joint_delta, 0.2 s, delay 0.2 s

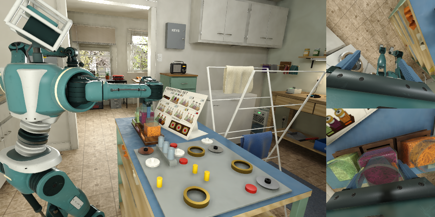R joints 88 42 -87 86 -92 92 -96, 523 -229 129, 0 0 -100, -64 -76 0, 86. L joints 144 53 -121 120 -57 88 -122, 353 221 288, 0 0 -100, 0 -100 0, 110. Torso joints 424. Base. Camera -434 -868 469, 85 46 -25, 48 -88 3

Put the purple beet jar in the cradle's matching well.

R495502499505496495503490 L501501500501500500500500 B500500500
